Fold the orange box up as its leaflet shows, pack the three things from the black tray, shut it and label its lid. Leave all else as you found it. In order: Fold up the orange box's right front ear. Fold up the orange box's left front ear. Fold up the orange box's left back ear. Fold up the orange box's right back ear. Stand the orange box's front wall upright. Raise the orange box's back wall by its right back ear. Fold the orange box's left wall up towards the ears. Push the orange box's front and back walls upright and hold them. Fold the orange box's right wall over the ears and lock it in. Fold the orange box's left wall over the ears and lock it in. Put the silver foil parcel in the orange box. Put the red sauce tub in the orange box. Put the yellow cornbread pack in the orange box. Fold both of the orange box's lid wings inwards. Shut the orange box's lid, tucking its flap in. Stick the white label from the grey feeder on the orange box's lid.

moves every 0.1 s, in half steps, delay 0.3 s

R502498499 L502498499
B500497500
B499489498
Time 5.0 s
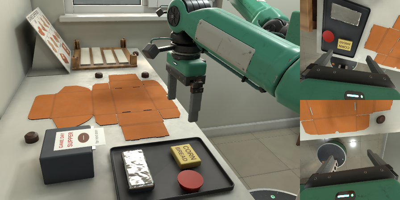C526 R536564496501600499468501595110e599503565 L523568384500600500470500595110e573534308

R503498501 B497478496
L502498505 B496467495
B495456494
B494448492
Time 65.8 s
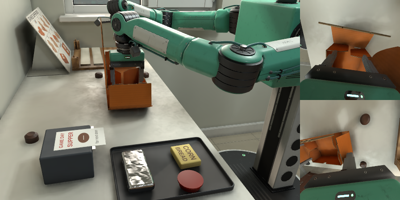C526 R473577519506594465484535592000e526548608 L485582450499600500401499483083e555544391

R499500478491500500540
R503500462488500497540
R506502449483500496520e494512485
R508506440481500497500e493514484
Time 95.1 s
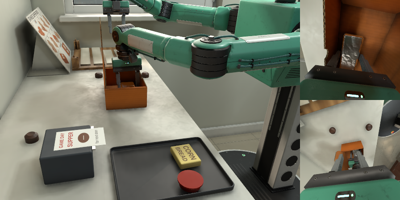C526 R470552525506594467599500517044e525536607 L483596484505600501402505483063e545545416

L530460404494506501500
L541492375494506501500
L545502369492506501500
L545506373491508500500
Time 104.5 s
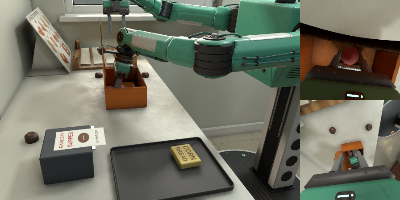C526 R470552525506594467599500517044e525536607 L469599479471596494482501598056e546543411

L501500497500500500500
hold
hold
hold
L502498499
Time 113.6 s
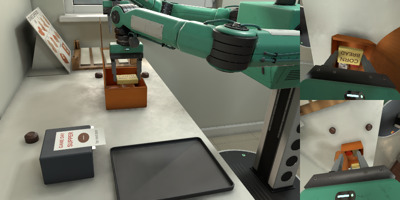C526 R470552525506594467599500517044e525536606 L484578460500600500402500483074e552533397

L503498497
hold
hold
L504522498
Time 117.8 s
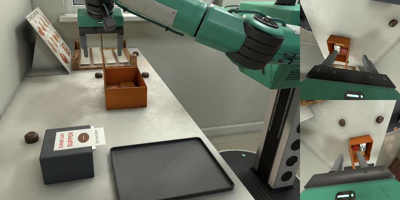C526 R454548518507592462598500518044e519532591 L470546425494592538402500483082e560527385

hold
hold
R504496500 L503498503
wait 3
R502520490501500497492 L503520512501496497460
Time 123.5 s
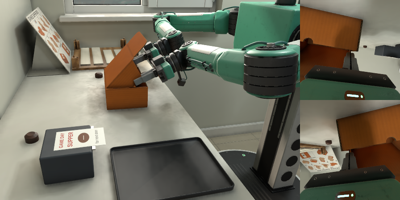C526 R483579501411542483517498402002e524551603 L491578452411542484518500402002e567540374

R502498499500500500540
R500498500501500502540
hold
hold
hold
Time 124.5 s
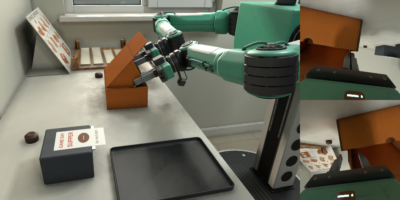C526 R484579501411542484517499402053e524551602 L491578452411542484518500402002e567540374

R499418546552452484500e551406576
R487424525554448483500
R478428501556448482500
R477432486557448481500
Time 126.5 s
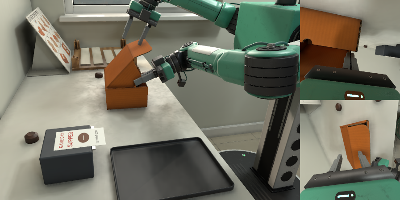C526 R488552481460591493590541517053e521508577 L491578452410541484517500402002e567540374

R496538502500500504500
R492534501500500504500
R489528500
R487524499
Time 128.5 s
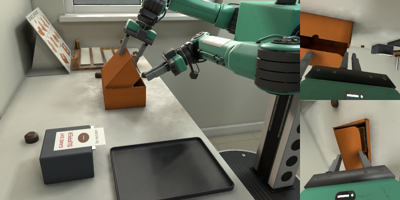C526 R484567480457590492588544517057e519516577 L502571449414549485517500402012e571536369

R511528504501500506500 L480508408455528487500
R518520505506502473500 L474512411447532495500e545488474
R519516505508502448500 L473512414445534498500e542490477
R519514505508500440500 L472512416445536500500e542498477
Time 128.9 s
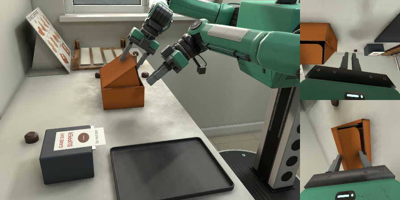C526 R485575481446584490582555516057e518518579 L502570429426565483507482402012e586529358

R517514504510500439500 L472512416445536500500e542498477
R515516504512500438500 L473514418445534500500e536500482
R512518501510500443500 L473512418445534500500e536504482
R507520501507500456500 L471512419445536500500e533502486
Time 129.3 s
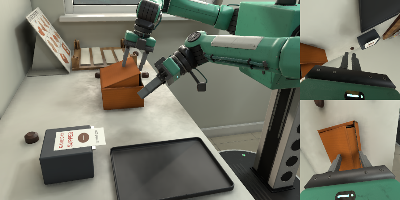C526 R488577482478598496596522518057e517521577 L496573410422559478483446418012e596527352

R505520502504500470500 L473512418445536498500
R503516503503500481500 L474510420445534500500
R503494503501500493500 L477508432452530499500
R503468503499500503500 L482508449462524499500
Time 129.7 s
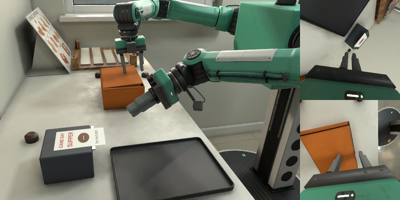C526 R490581482514599503597486518057e515527569 L489576392417550476465419453012e604527348

R488442503495500509500 L491502469477514501500
R467424505489500514500
R445430509483502516500
R424444511479502516500 L500498504
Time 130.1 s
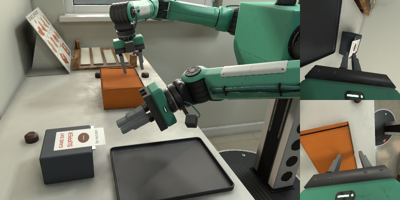C526 R490578482517598503597482518057e515528567 L484578378412543478459410488012e610528346

R424462511479500511500e502494510
R440474509482500510500e501496506
R466484506490500507500
R486490504495500502500
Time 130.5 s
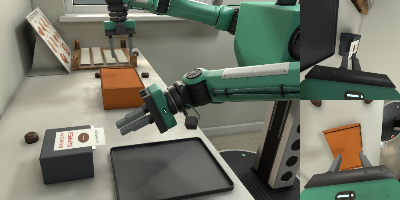C526 R476565483507599490598495519057e516523570 L484578378412542478459409490012e611529345

hold
hold
hold
hold
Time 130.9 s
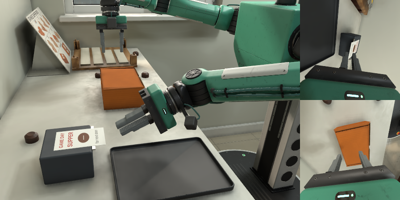C526 R470562484504599484598500519057e517522572 L484578378412542478459409490012e610529345

hold
R502498504 L500496504
hold
R502500504
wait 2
R502498504500500500460 L487498501499502498540
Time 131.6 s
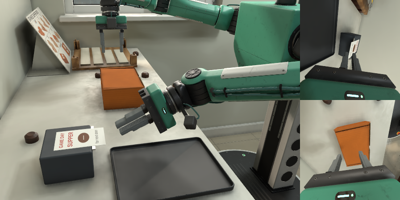C526 R470562484504599484598500519057e517522572 L484578378412542478459409490012e610528345

R502498504500500500460 L472500501e469490514
R501498502498500501460 L460502498500502500500e460490518
R501498502498500501475 L454502494
L460500493
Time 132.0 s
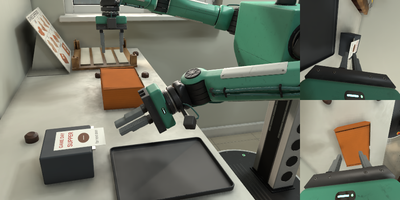C526 R470563484504599484598500519046e517522572 L483578378412542479459409490025e609528346

L472500497
L488500499
L496498502
L501496502
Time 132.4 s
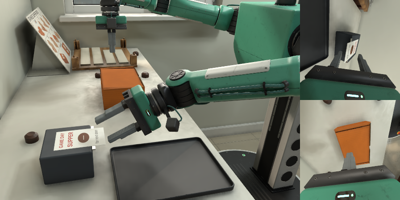C526 R469563484503598483598500519000e517522572 L473579377412543480458410491052e602527349

hold
hold
hold
L501498502498500501460
L501498502498500501460
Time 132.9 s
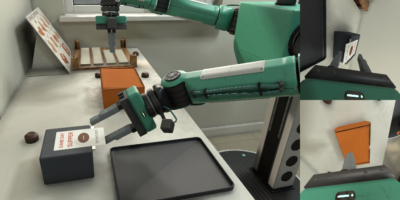C526 R469562484503599483598500519000e517522572 L472579376412543480458410491052e601527350

L503496501500500500460
L498494501500500500475
hold
hold
L503498501
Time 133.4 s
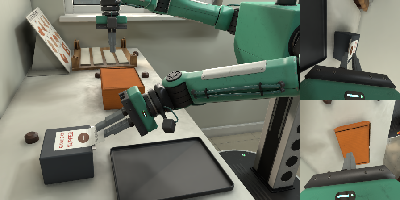C526 R470562484503599483598500519000e517522572 L472579376412542479459409491011e601527349

hold
L505492502
L512480503
L527460508
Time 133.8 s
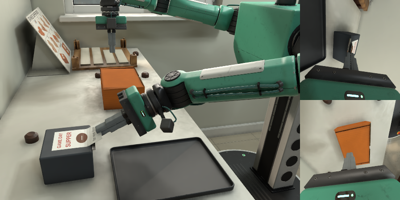C526 R469563484503599483598500519000e517522572 L471579376412542480458409491000e600527350

L545438513
L550428535e534468492
L546434570e507462506
L530454603500500500500e475468518
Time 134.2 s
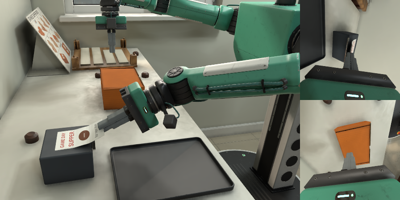C526 R469563484503599483598500519000e517522572 L474576377412543479458410491000e603525349

L511478626e438474534
L500494635500502500500e417480545
L497498639e408482555
L499498638e406482565
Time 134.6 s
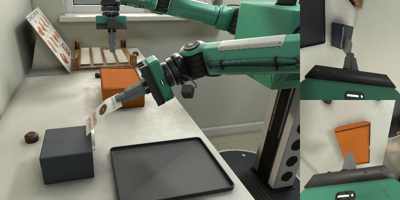C526 R470562484503599483598500519000e517522572 L483563390412542480459409491000e606519349

L499498638e404484575
L499498638e406486580
L497498637500502500500e410490588
L497500637e415494594
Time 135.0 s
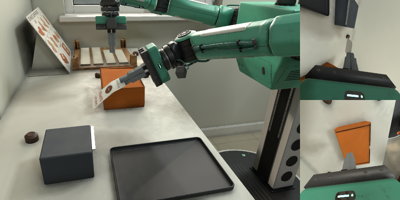C526 R469563484503599483598500519000e517522572 L483563418412542480458409491000e588514360

L498498636e420494602
L498498636e426498606
L500498635501502502500e433502612
L500500620e446506602
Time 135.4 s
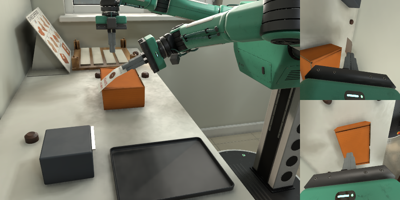C526 R469563484503599483598500519000e517522572 L482563447412543481458410492000e569511378

L500498590
L502498554
L501498523
L502498505
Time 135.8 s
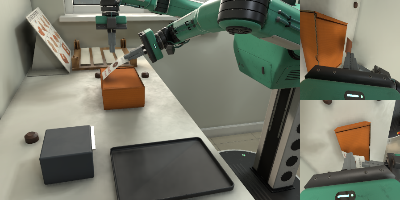C526 R469562485503598483598500519000e517522572 L481563476411542481458409492000e555511401

R504498498
hold
hold
L502498499
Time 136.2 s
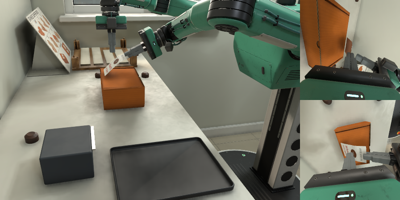C526 R469563485503598483598500519000e517522572 L481563483411542482459409492000e552511408

hold
hold
L503500497
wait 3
L505514496
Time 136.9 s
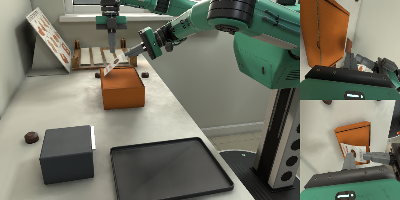C526 R469563485503598483598500519000e517522572 L481563483411542482459409492000e553511407

R501502497 L506530493
R498520490 L511538495
R496540482 L517536499
R496558476501498502500 L519536503
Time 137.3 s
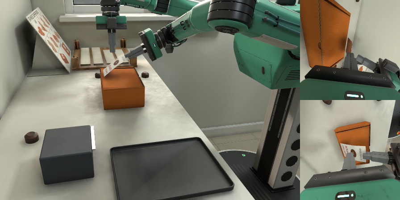C526 R470563485503598483598500519000e517522572 L481565482411542482459409492000e552512407

R496566476 L517532504
R497564484500498500500 L514530503
R499556492 L512526501
R501542497 L506514499
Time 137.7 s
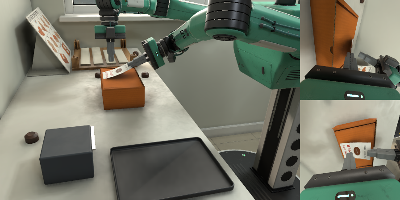C526 R468572481503599483598500520000e516526570 L484574482411542482459409492000e551517407

R502528499
R503512501
hold
hold
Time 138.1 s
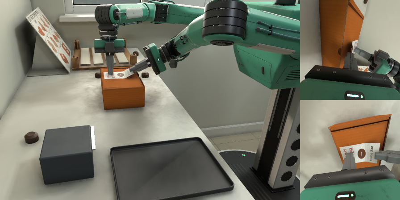C526 R468583479503598483598500520000e515532568 L485578483411542482459409492000e550520408

L502496499500500500513
L504494498
L504492500
L511492500
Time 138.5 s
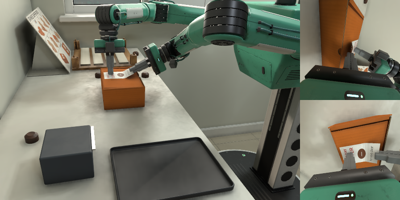C526 R468583479503598483598501520000e515532568 L485578483411542482459409492000e550520408

L534486498499500498500e505482498
R503510501 L553480488500500496500
R509496500 L549474448504502489500
R519482503 L537470405506502484500
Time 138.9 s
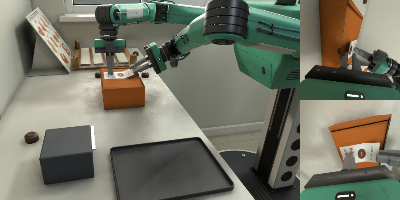C526 R468583479503598483598500520000e515532568 L487577483411542482458409492013e550520408

R539482505 L529464382507502482500
R557492510 L531462382507504482500e591476373
R543512509 L528464385509504481500e601480382
R519526505 L526464386509502481500e607488390
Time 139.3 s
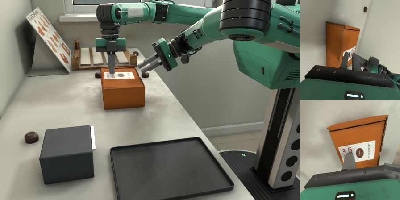C526 R470581479503599483598500520000e515532569 L496572469415550484451414490013e557514395

R504522500 L526466384507502482500e610496402
R503508501 L525466388507504482500e609502415
R510494502 L522472410506502484500e588506437
R519480505 L515478434504502489500e562506462
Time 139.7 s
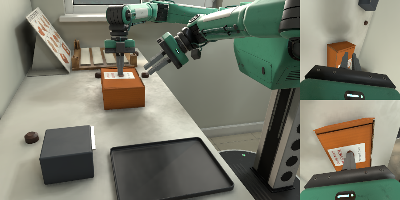C526 R477583481503599483598501520000e515533574 L502564444423562490439422486013e578510370

R539480509 L510488467e531504482
R551494512 L505494491499500498500e507502495
R540514511
R518528505
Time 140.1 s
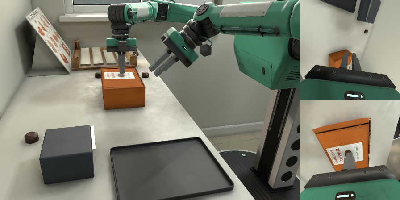C526 R480581481503599483598500520000e516532575 L506559426429570495431429484013e598510355

R505522502
R502506499
R502482499
R499458498
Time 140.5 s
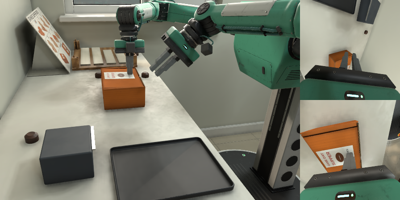C526 R486584483503599483598501520000e516532580 L506559426429570494431429485013e599510355

R500458500
hold
hold
hold
